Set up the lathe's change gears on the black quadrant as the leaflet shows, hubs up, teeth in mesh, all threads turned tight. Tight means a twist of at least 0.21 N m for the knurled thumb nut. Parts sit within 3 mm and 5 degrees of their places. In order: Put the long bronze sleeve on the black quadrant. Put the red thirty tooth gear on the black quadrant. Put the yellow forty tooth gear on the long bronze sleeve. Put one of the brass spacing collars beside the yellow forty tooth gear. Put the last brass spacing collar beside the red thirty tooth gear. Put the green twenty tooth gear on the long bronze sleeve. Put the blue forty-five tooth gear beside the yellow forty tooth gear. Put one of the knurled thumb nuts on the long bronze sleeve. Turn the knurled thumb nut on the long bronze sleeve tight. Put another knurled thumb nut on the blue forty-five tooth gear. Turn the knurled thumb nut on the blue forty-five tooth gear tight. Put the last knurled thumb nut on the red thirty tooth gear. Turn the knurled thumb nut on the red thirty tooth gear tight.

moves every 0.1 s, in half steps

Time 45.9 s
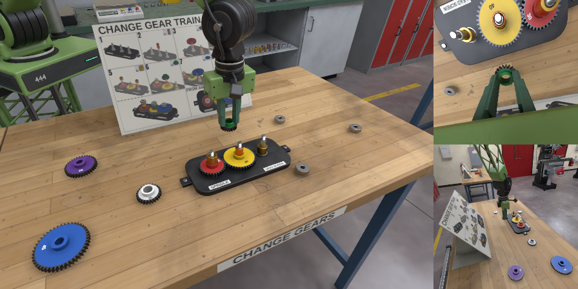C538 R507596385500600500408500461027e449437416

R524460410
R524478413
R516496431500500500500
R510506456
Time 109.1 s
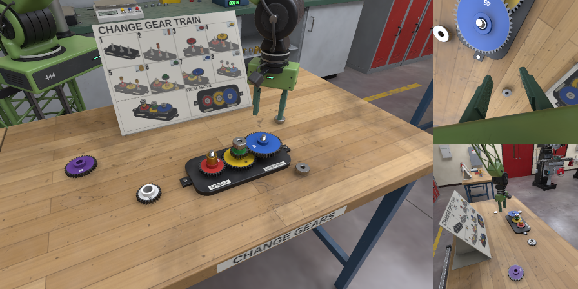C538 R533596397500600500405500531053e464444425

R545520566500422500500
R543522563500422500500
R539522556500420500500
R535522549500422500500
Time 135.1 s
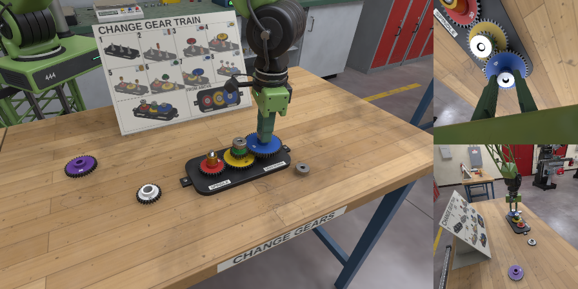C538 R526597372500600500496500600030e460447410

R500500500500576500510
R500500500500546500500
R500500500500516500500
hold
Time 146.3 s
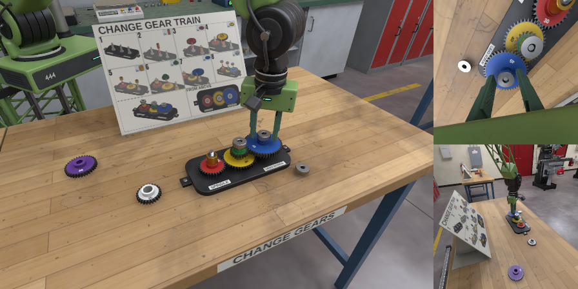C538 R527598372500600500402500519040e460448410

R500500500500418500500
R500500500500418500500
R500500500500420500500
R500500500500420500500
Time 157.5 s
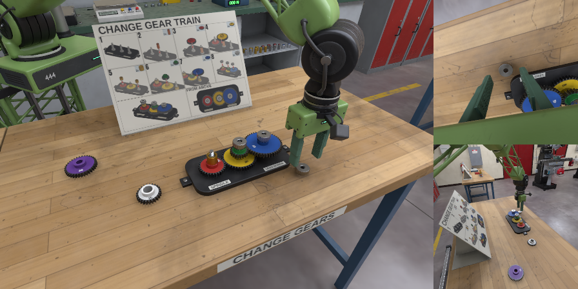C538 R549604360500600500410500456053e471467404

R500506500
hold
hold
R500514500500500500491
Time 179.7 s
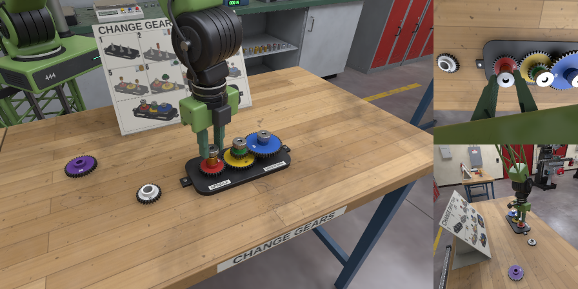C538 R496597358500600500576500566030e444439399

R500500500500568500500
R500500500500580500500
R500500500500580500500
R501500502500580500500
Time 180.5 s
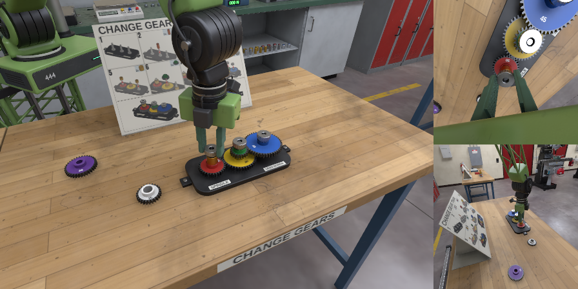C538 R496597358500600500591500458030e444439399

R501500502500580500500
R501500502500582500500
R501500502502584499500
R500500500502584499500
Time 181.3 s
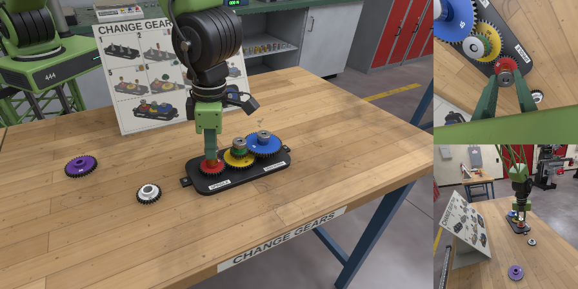C538 R496597358500600500490500401030e444439399

R500500500500580500500
R500500500500580500500
R500500500500582500500
R501500502500582500500
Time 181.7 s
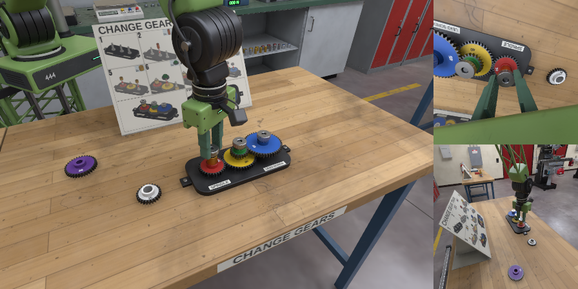C538 R496597358500600500441500419030e444439399

R501500502500580500500
R500500500500580500500
R500500500500580500500
R500500500500580500500
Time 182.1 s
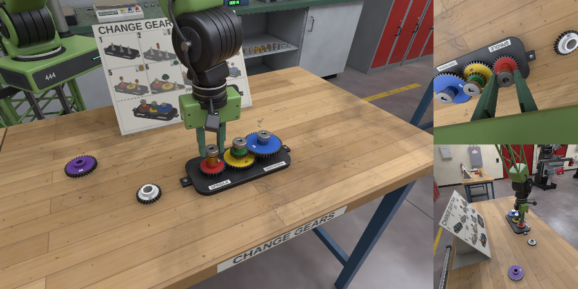C538 R496597358500600500404500474030e444439399

R500500500500582500500
R500500500500582500500
R500500500500580500500
R500500500500580500500
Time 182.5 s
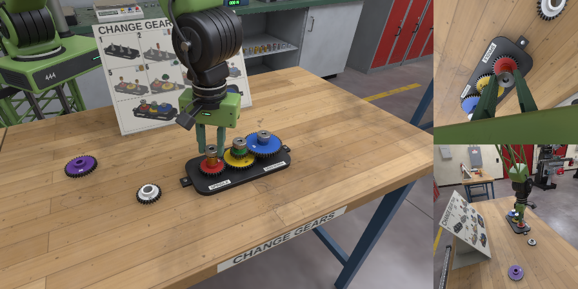C538 R496597358500600500406500533030e444439398

R500500500500582500500
R500500500500582500500
R500500500500580500500
R500500500500580500500
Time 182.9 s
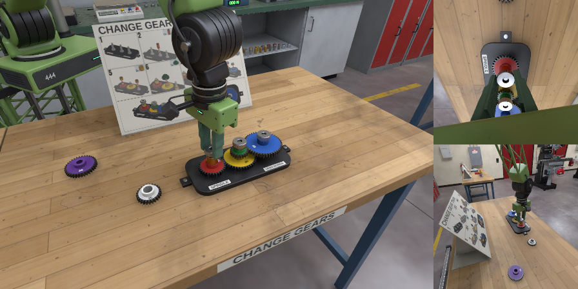C538 R496597358500600500441500581030e444439398

R500500500500580500500
R500500500500582500500
R500500500500582500500
R500500500500580500500
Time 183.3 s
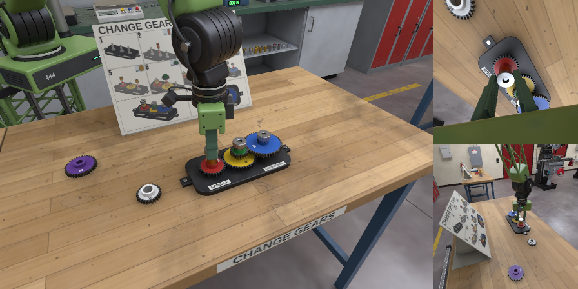C538 R496598358500600500498500600030e444439398

R500500500500580500500
R500500500500570500510
R500500500500542500500
hold
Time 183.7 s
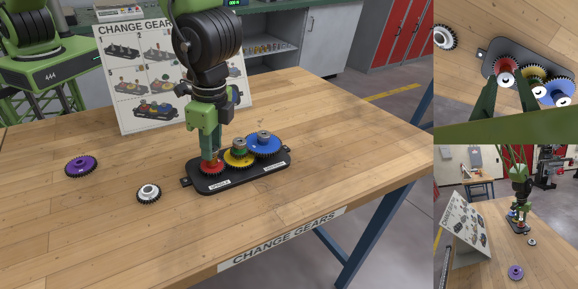C538 R496598358500600500544500590039e444439398

hold
hold
hold
R500498500500466500500
R500498500500432500500
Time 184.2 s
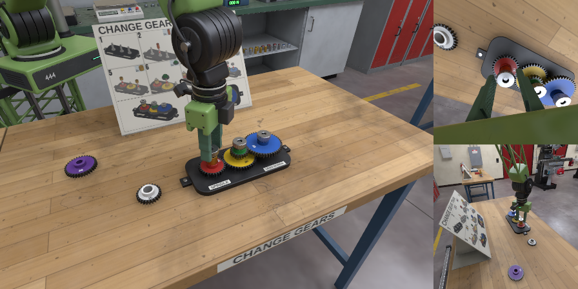C538 R496597358500600500536500593040e444439398

R500500500500420500500
R500502500500420500500
R500500500500420500500
R500500500500418500500
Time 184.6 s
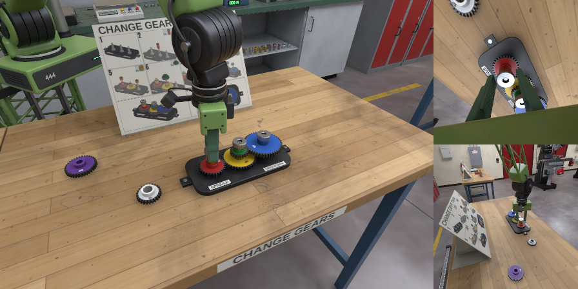C538 R496597358500600500477500597040e444439398

R500500500500418500500
R500500500500420500500
R500500500500420500500
R500500500500420500500
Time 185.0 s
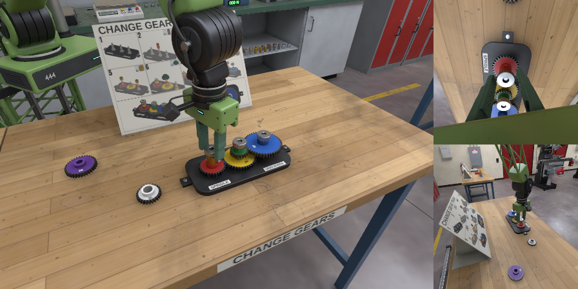C538 R496597358500600500426500567040e444439398

R500500500500420500500
R500500500500418500500
R500500500500418500500
R500500500500420500500
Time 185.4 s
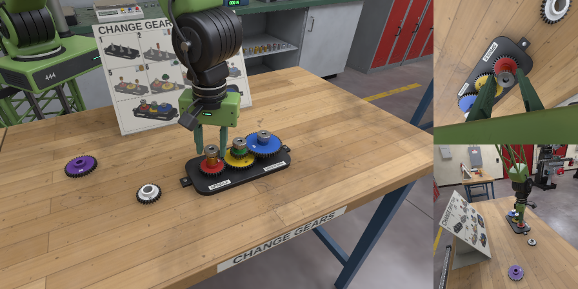C538 R496597358500600500402500520040e444439398

R500500500500420500500
R500500500500420500500
R500500500500420500500
R500500500500420500500
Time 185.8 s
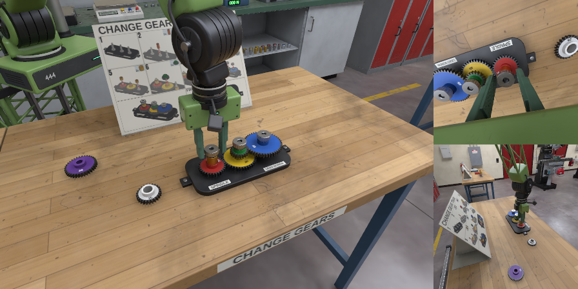C538 R496597358500600500408500461040e444439398

R500500500500418500500
R500500500500418500500
R500500500500420500500
R500500500500420500500
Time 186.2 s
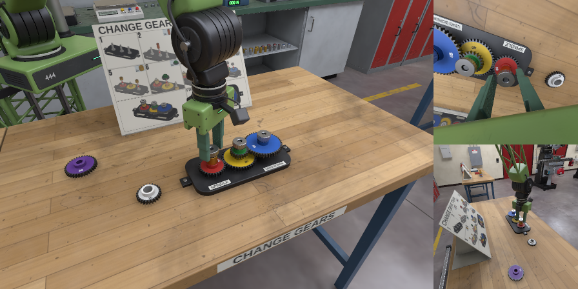C538 R496597358500600500453500412040e444439398

R500500500500420500500
R500500500500418500500
R500500500500418500500
R500500500500416500500
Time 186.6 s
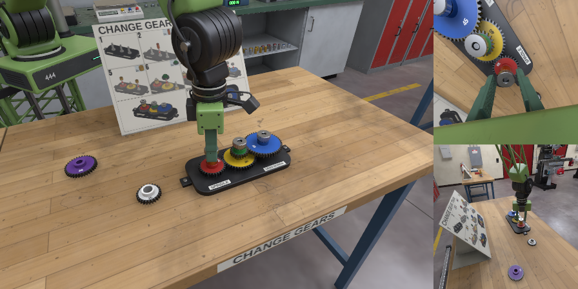C538 R496597358500600500512500401040e444439398

R500500500500416500500
R500500500500416500500
R500500500500418500500
R500500500500418500500
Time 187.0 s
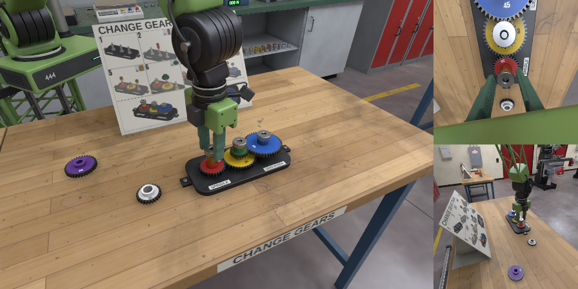C538 R496597358500600501568500426040e444439398

R500500500500418500500
R500500500500420500500
R500500500499420498500
R500500500499420498500
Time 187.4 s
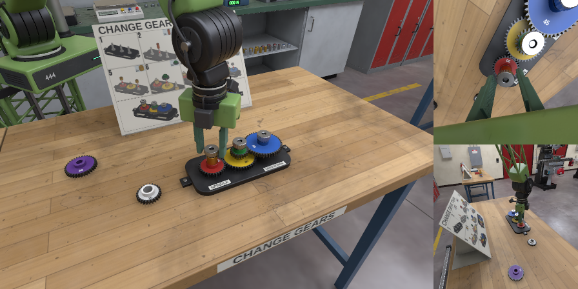C538 R496597358500600500598500478040e444439398

R500500500500420500500
R500500500498418501500
R500500500498418501500
R500500500500420500500
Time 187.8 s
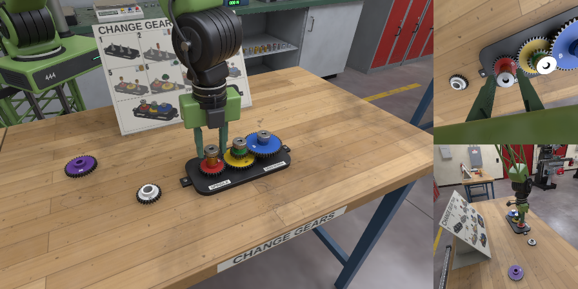C538 R496597358500600500593500537040e444439399

R500500500500430500500
R500500500500460500500
hold
hold
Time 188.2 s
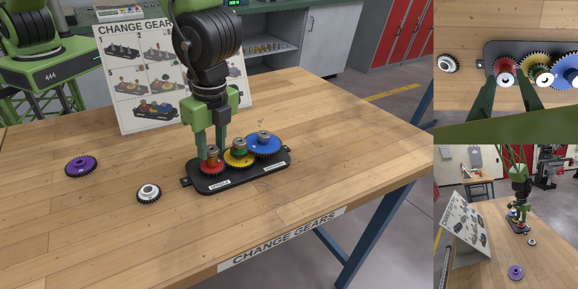C538 R496597358500600500576500565040e444439399

R500500500500500500460
hold
hold
hold
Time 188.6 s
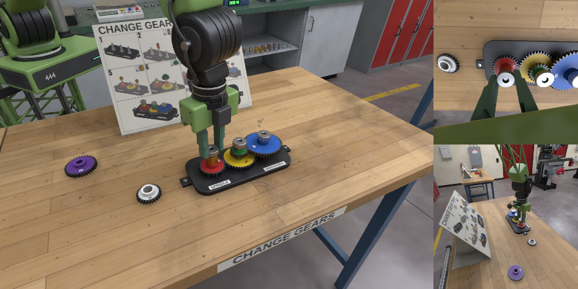C538 R496597358500600500576500565030e444439399

hold
hold
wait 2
R500500500500534500500
R500500500500568500500
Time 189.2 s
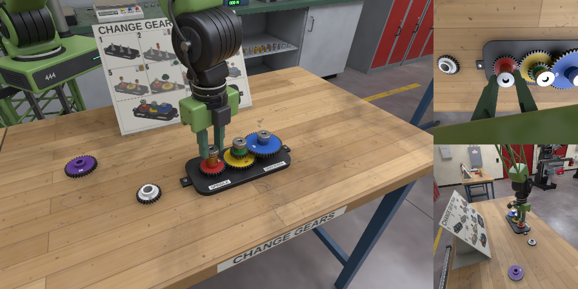C538 R496597358500600500577500563030e444439399

R500500500500580500500
R500500500500580500500
R500500500500580500500
R500500500500580500500
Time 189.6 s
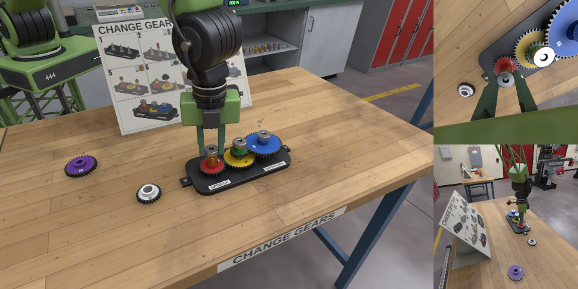C538 R496597358500600500600500502030e444439399

R500500500500580500500
R500500500500582500500
R500500500500582500500
R500500500500580500500
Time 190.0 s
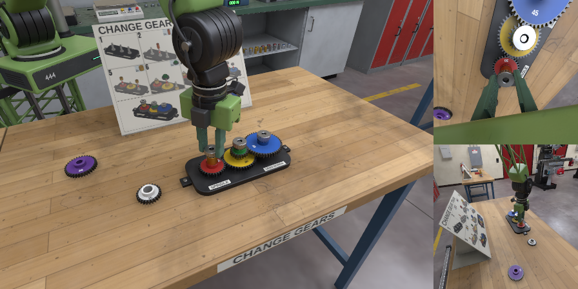C538 R496597358500600500583500445030e444439399

R500500500500582500500
R500500500500584500500
R500500500500584500500
R500500500500584500500
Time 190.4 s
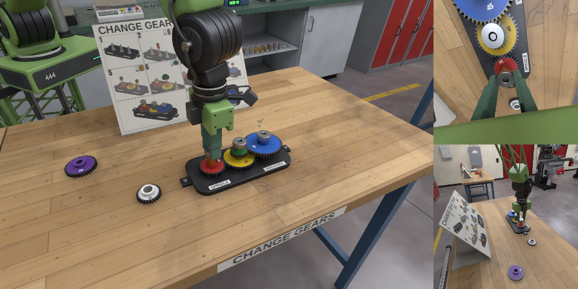C538 R496598358500600500536500407030e444439398

R500500500500584500500
R500500500500582500500
R500500500500582500500
R500500500500582500500
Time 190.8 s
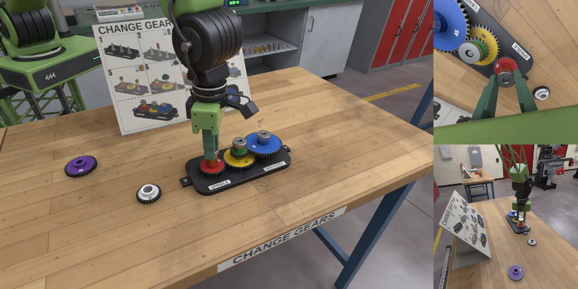C538 R496598358500600500475500403030e444439398

R500500500500580500500
R500500500500580500500
R500500500500582500500
R500500500500582500500
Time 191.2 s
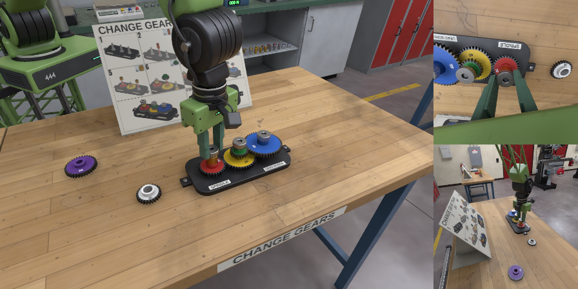C538 R496598358500600500424500435030e444439398

R500500500500580500500
R500500500500580500500
R500500500500580500500
R500500500500580500500
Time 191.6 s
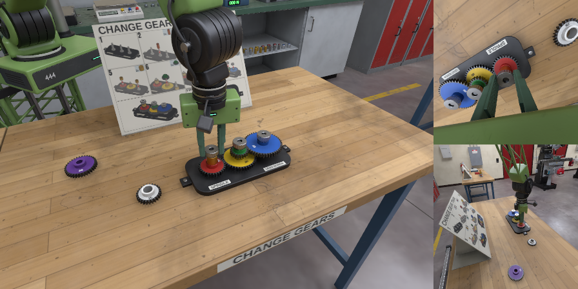C538 R496598358500600500401500489030e444439398

R500500500500582500500
R500500500500582500500
R500500500500580500500
R500500500500580500500
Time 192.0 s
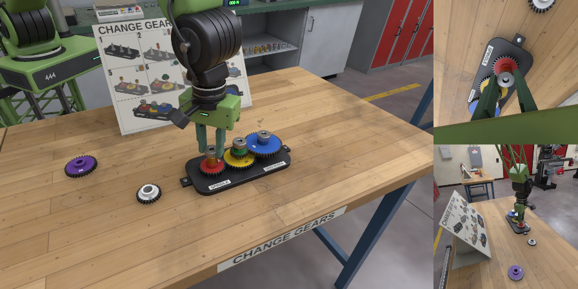C538 R496598358500600500412500547030e444439398

R500500500500582500500
R500500500500582500500
R500500500500580500500
R500500500500580500500
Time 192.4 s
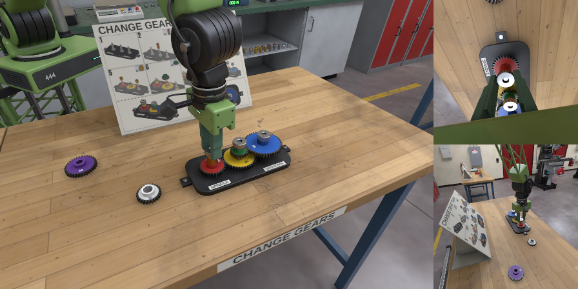C538 R496598358500600500454500589030e444439398

R500500500500580500500
R500500500500580500500
R500500500500582500500
R500500500500582500500
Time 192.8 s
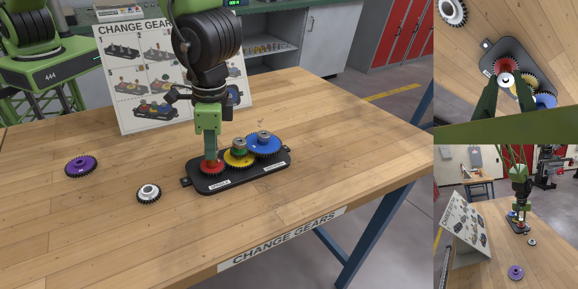C538 R496598358500600500513500599030e444439398

R500500500500570500510
R500500500500540500500
hold
R500500500500502500500
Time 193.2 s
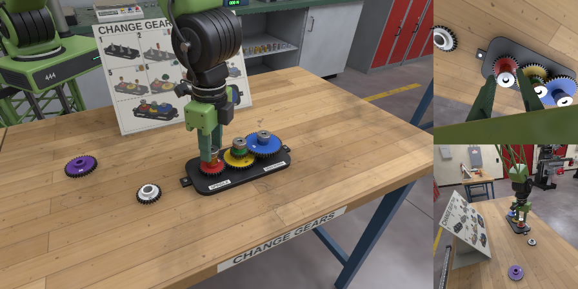C538 R496598358500600500544500590040e444439398

hold
hold
R500500500500464500500
R500500500500430500500
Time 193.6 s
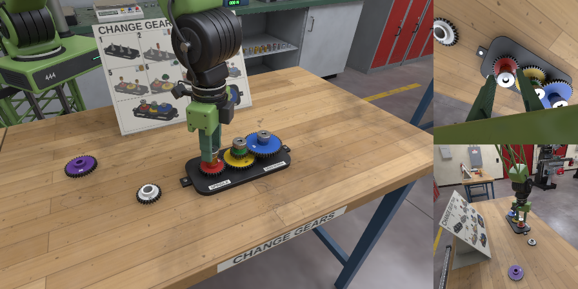C538 R496598358500600500528500596040e444439398

R500500500500418500500
R500500500500416500500
R500500500500416500500
R500500500500416500500
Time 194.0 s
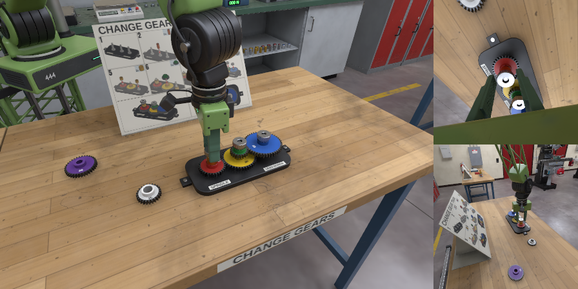C538 R496598358500600500467500594040e444439398

R500500500500416500500
R500500500500416500500
R500500500500418500500
R500500500500418500500
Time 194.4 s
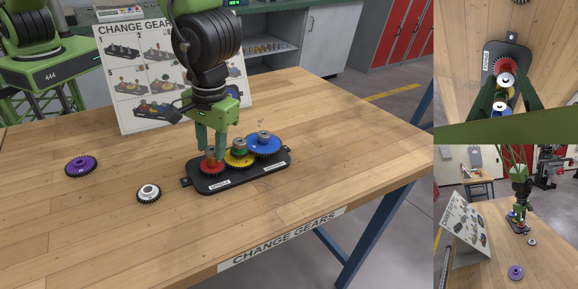C538 R496598358500600500418500558040e444439398

R500500500500416500500
R500500500500416500500
R500500500500416500500
R500500500500416500500
